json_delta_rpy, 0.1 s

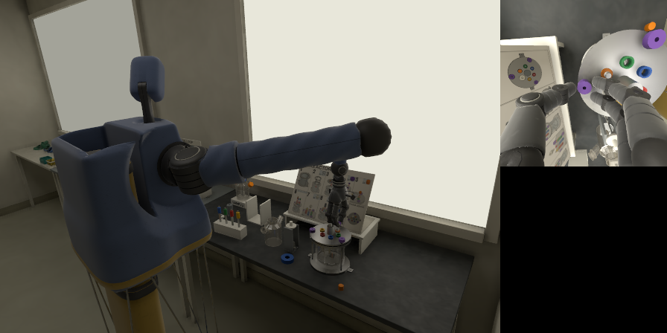R 742 -364 191, 0 0 -100, -100 0 0, 26, tips 0 -25 177, 15 24 178, -15 23 178. Base. Camera -448 -1109 954, 63 71 -33, 73 -68 -6

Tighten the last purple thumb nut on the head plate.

{"arm": {"position": {"x": -0.2, "y": 0.6, "z": 0.1}, "rotation": {"roll": 0.0, "pitch": -0.1, "yaw": 10.7}}}
